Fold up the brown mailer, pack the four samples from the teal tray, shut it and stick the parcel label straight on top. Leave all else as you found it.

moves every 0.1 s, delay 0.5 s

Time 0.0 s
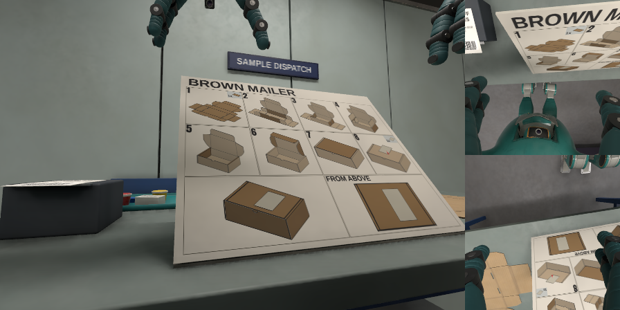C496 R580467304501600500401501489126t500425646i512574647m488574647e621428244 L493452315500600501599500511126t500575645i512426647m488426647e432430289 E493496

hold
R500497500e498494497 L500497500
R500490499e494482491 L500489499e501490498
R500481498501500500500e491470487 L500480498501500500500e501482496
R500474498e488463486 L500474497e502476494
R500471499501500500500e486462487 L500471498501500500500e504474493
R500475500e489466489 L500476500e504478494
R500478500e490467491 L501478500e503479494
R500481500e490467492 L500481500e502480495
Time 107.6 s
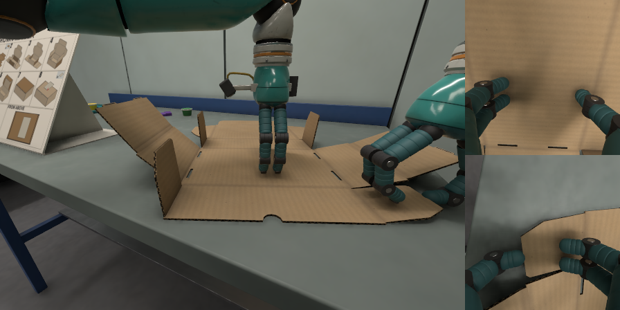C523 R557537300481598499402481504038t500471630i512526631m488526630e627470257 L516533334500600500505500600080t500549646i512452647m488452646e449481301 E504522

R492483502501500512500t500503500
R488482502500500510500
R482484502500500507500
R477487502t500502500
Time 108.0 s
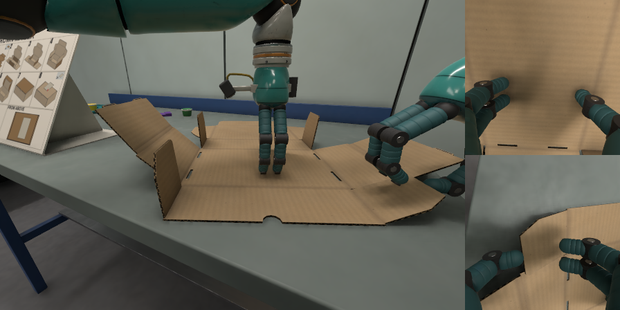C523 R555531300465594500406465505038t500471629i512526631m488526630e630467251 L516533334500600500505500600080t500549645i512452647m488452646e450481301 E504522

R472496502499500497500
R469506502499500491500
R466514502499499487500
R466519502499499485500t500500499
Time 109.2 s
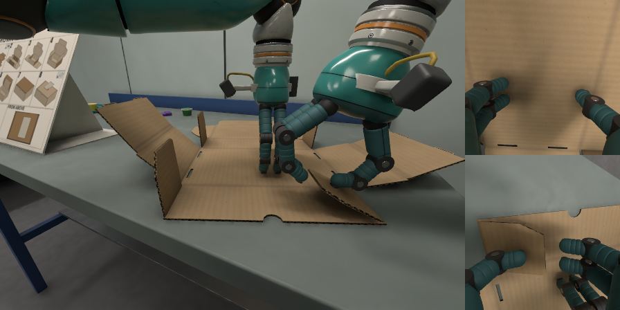C523 R526535301477597499403477504035t500474629i512526631m488526630e609473276 L516533334501600500505500600080t500549645i512452646m488452646e449481301 E504522

R508454500500500498500
R513456498501500499500 Lm500501500
R522468495503500501500t500500499
R532480492505500502500e531483470
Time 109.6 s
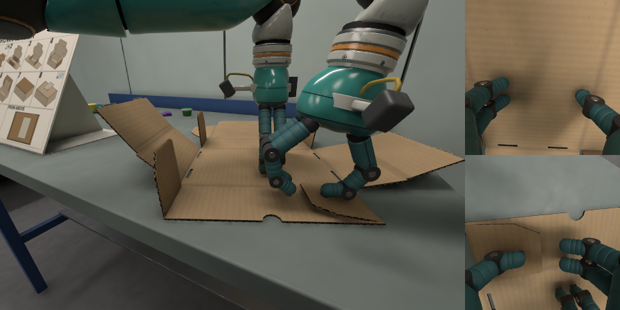C523 R525534301480598499402480504036t500473629i512526631m488526630e607472278 L516533334501600500505500600080t500549645i512452647m488452647e449481301 E504522

R537486490506500502500e535484462
R538487490507499502500
R537488490506499502500
R535489491505500502500
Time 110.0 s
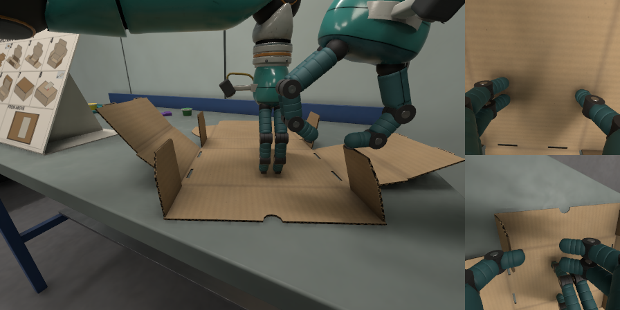C523 R531516300481598502402481504036t500472630i512526631m488526630e612463274 L516533334501600500505500600080t500549645i512452647m488452647e450481301 E504522

R522493495503500502500 Lm500500499
R507498500501500501500
hold
hold
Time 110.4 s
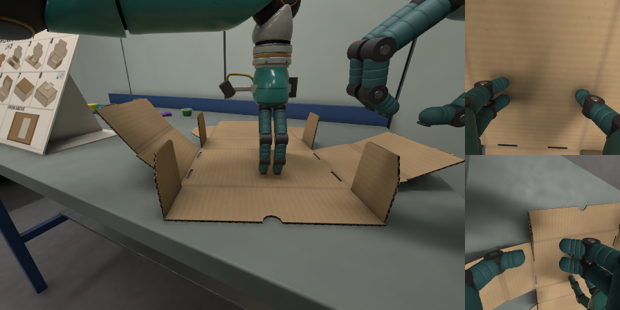C523 R549510295478597512403477501036t500472629i512526631m488526630e626456255 L516533334501600500505500600080t500549645i512452647m488452647e449481301 E504522

Lm500500501
Rt500495506i500506505m500506506
Rt500483514i500521514m500521515
Rt500464516i500537516m500537516
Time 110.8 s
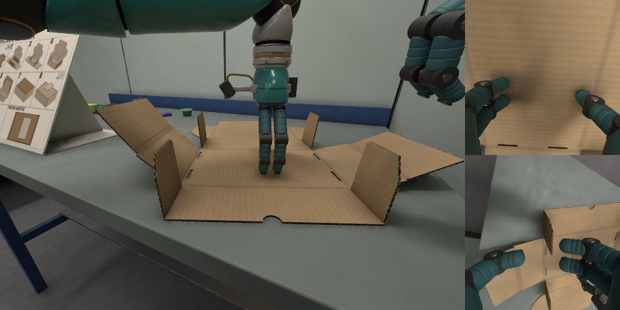C523 R552508294476596515403476501037t500472629i512526631m488526630e630454247 L516533334501600500505500600080t500549645i512452647m488452646e450481301 E504522

Rt500465510i500539509m500539509
Rt500472502 Li500504501
Rt500485499i500512499m500512499
hold
hold
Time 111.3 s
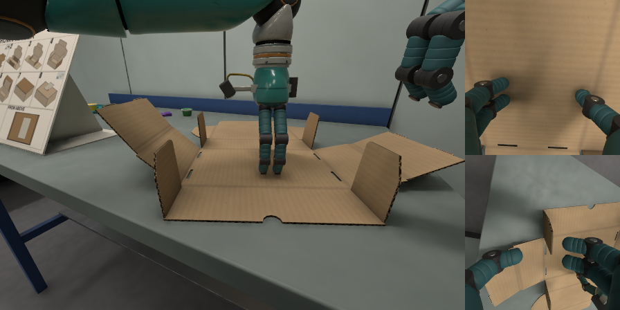C523 R552508294476596514403476501063t500461640i512540642m488540642e630454247 L516533334501600500505500600080t500549645i512452647m488452647e450481301 E504522

Rt500504500i500496500m500496500
Rt500512500i500488500m500488500 Lm500500499
Ri500489500
Rt500509499i500490499m500490499
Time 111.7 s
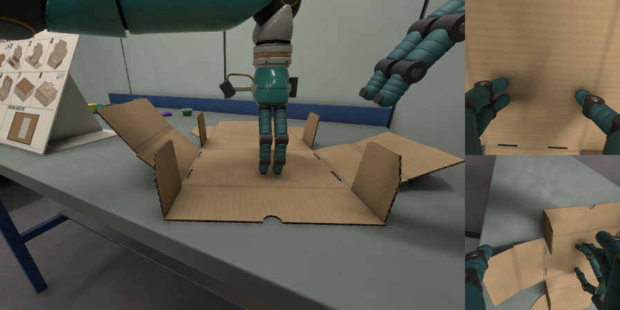C523 R552508294476596514403476501126t500424646i512574647m488574647e630454247 L516533334501600500505500600080t500549645i512452646m488452647e449481301 E504522

Rt500507499i500490499m500490499
Rt500506500i500489500m500489500 Lt500498501m500500501
Rt500506500i500488500m500488500
Rt500507500i500488500m500488500
Rt500508500i500488500m500488500
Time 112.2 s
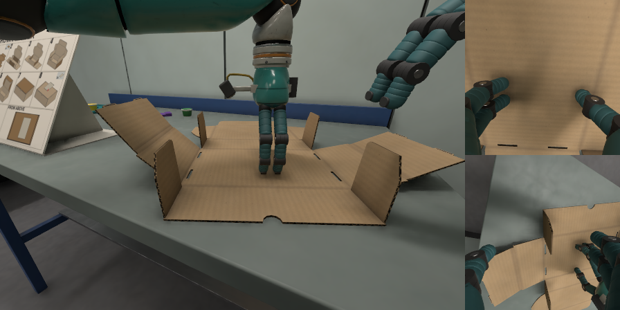C523 R552508294476596514403476501107t500437646i512561647m488561647e630454247 L516533334501600500505500600080t500549645i512452646m488452646e449481301 E504522

Rt500508500i500488500m500488500
Rt500508500i500488500m500488500
Rt500509500i500488500m500488500
Rt500509500i500489500m500489500
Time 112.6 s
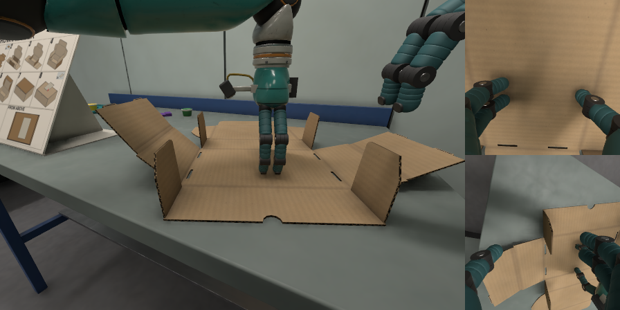C523 R552508294476596514403476501088t500444646i512549647m488549647e630454248 L516533334501600500505500600080t500549646i512452646m488452647e449481301 E504522

Rt500509500i500495500m500495500
Rt500512500i500496500m500496500
Rt500512500 Li500504502
Rt500501500i500497500m500497500
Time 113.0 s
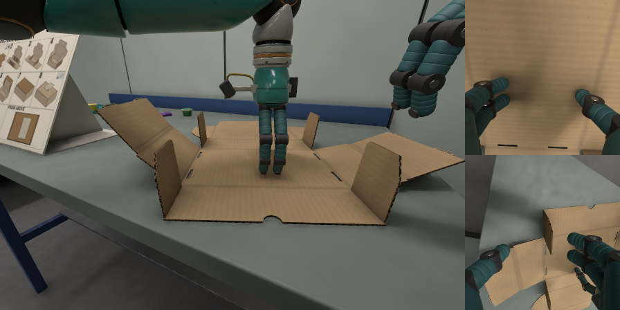C523 R552508294476596514403476501064t500454646i512534647m488534647e630454248 L516533334501600500505500600080t500549646i512452646m488452647e449481301 E504522

Rt500504499i500495499m500495499
Ri500499500m500499500 Lt500498500
Rt500507499i500498500m500498500
Rt500503500i500502500m500502500
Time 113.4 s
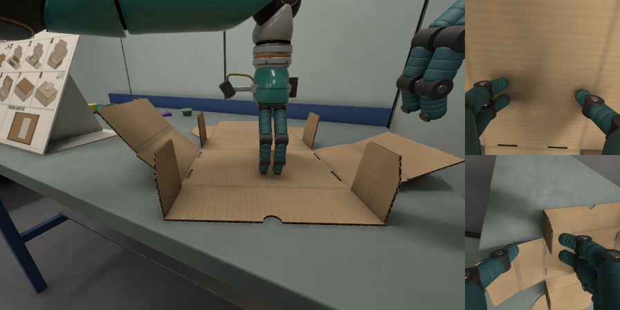C523 R552508294476596514403476501043t500466646i512527647m488527647e630454248 L516533334501600500505500600080t500549646i512452646m488452647e449481301 E504522

hold
R499502501
R493509503
R488517505
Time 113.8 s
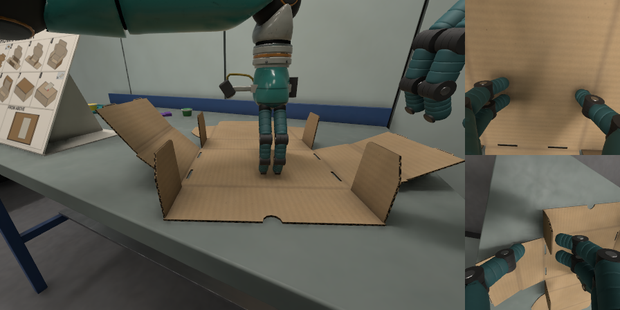C523 R552508294476596514403476501035t500471645i512523646m488523646e630454248 L516533334501600500505500600080t500549646i512452646m488452647e449481301 E504522

R488521506 Li500503502
R491521506
R493522505
R494522505 Lm500501500
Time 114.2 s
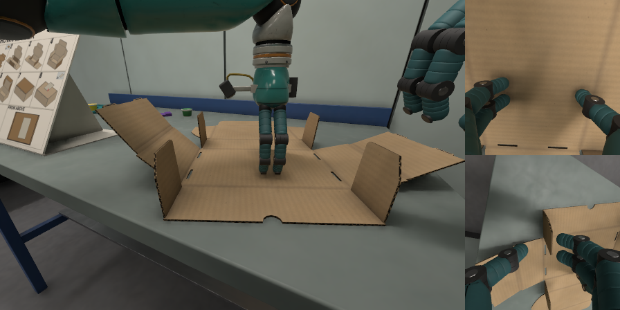C523 R551510294476596515403476501034t500474645i512525646m488525646e630455249 L516533334501600500505500600080t500549645i512452647m488452647e449481301 E504522

R495521505
R495520504t500504500i500497500m500497500
R497513503i500496500m500496500
R499505502t500504500i500496500m500496500
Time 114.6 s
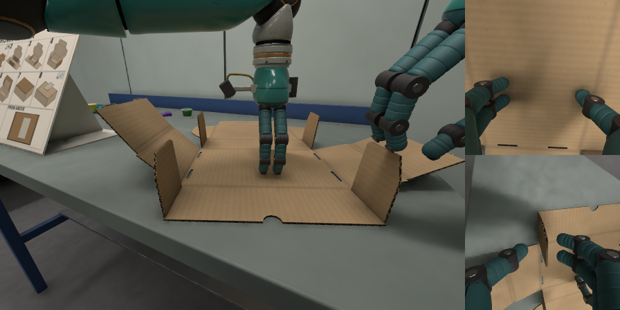C523 R547519296476596514403476501035t500474645i512525646m488525646e627461255 L516533334501600500505500600080t500549645i512452647m488452647e449481301 E504522

Rt500504500i500496500m500496500
Rt500504500i500496500m500496500
Rt500504500i500496500m500496500 Lm500500499
Rt500504500i500496500m500496500 Lm500499500
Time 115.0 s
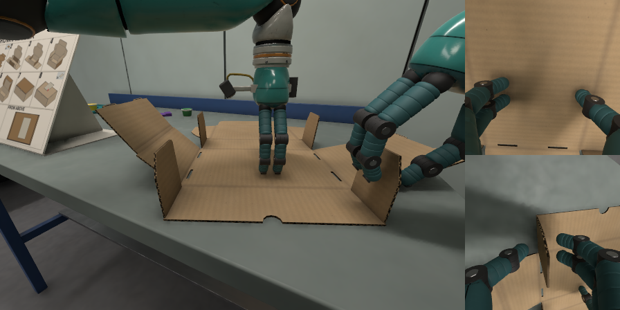C523 R545526297476596514403476501029t500477645i512522646m488522646e626465257 L516533334501600500505500600080t500549645i512452647m488452647e450481301 E504522

Rt500504500i500496500m500496500 Li500503501m500499500
Rt500504500i500496500m500496500
Rt500504500i500496500m500496500
Rt500504500i500496500m500496500
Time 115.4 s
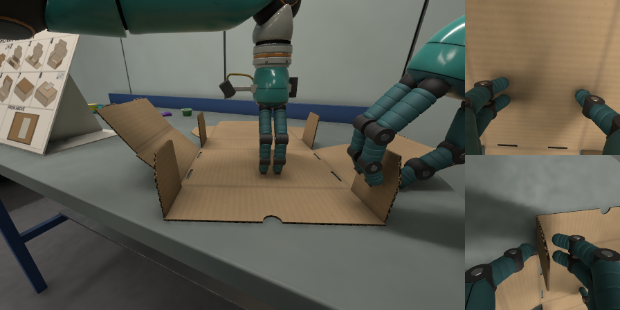C523 R545526297476596515403476501020t500481645i512518646m488518646e626465257 L516533334501600500505500600080t500549645i512452647m488453647e450481301 E504522

Rt500504500i500496500m500496500
Rt500504500i500496500m500496500 Lm500501500
Rt500504500i500496500m500496500
Rt500504500i500496500m500496500
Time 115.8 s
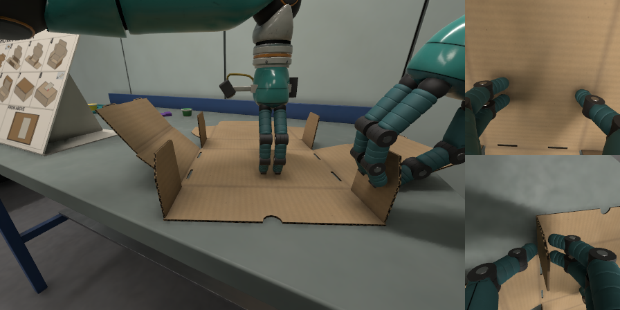C523 R545526297476596515403476501011t500486645i512514646m488514646e626465257 L516533334501600500505500600080t500549645i512452646m488452646e449481301 E504522

Rt500499500i500495500m500495500
Rt500502499i500498499m500498499 Li500503502
Rt500506497i500497498m500497498
Rt500510495i500496497m500496497
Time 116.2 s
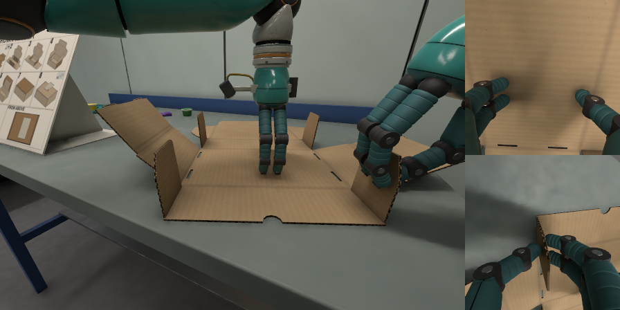C523 R545526297476596515403476501002t500491645i512509646m488509646e626465257 L516533334501600500505500600080t500549645i512452646m488452646e449481301 E504522

Rt500509496
Ri500495498m500495498
hold
hold
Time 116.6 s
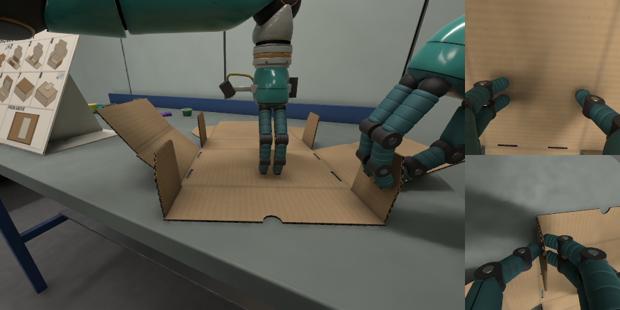C523 R545526297476596515403476501000t500491645i512508646m488508646e626465257 L516533334501600500505500600080t500549645i512452646m488452646e449481301 E504522

Ri500494498
R500500503498500500500
R500496511489500500500e492497512
R500491519480500500500
R500490525479500501500 Li500503502
R500492527483500501500
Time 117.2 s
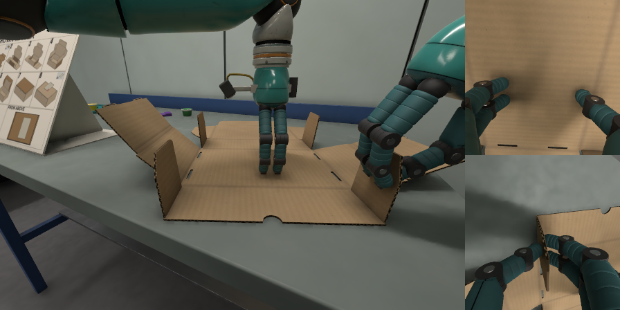C523 R545527297476596515403476501000t500492645i512508646m488508646e626465257 L516533334501600500505500600080t500549645i512452646m488452646e449481301 E504522

R501495529486500501500
R501498529487500501500
R500502529487500501500
R500507529488500500500
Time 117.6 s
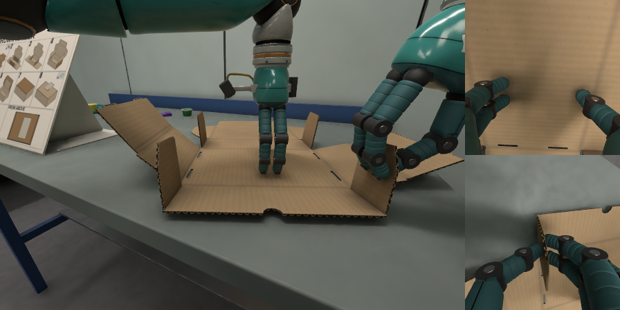C523 R545524301476597495403476506000t500492645i512508646m488508646e621465265 L516533334500600500504500600080t500549645i512452647m488452646e450481301 E504522

R501511527489500500500
R501513524489500500500 Lt500497501i500502502
R501510516493500500500
hold
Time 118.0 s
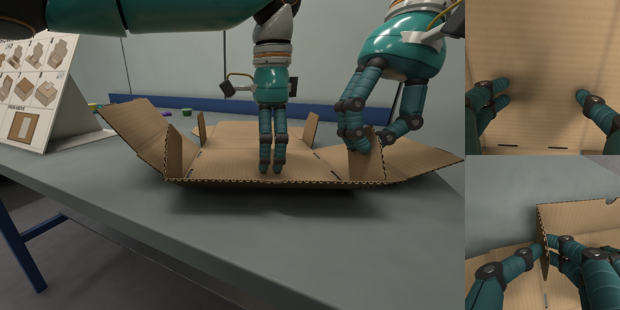C523 R546522311474593474403477511000t500492645i512508646m488508646e611468275 L516533334500600500504500600080t500550645i512452647m488452646e450481301 E504522

hold
Lt500497500
hold
Li500502501
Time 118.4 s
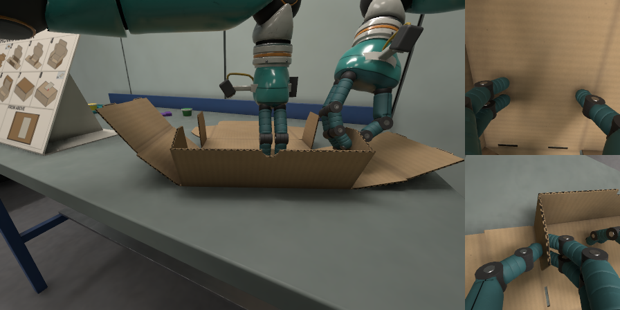C523 R546526320474587458404478515000t500492645i512508646m488508646e601473282 L516533334500600500504500600080t500549646i512452647m488452646e450481301 E504522

R501501502
hold
hold
hold
Rt500513494i500488495m500489495
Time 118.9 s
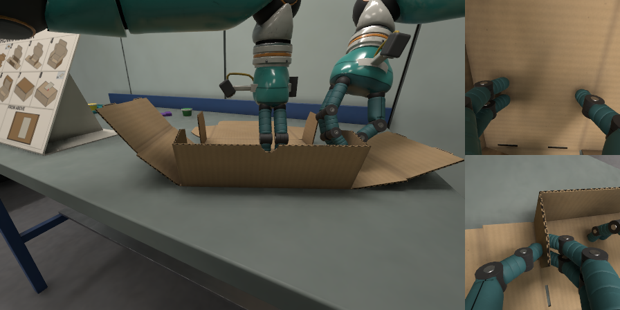C523 R546526320474587458403478515000t500492645i512508646m488508646e600473282 L516533334501600500504500600080t500549646i512452647m488452646e450481301 E504522

R501502503t500521489i500482491m500483492
R501504504t500523486i500480489m500481490
R501507506t500522487
R501509507i500480489
R501510507 Li500502502m500499500
R501511507m500481490
R501511507 L497511500
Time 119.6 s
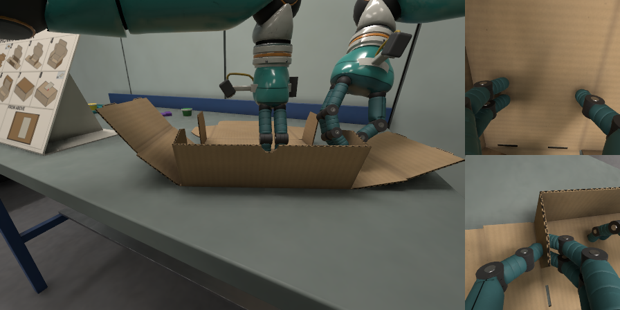C523 R546527321474587458404478515000t500494644i512508646m488507646e601473282 L516533334501600500504500600080t500549646i512452646m488452646e449481301 E504522

L496495501
L496476501e496484502
L499458502t500499500i500499500m500501500e498474503
L501454499500500500500t500506500i500495499m500496500
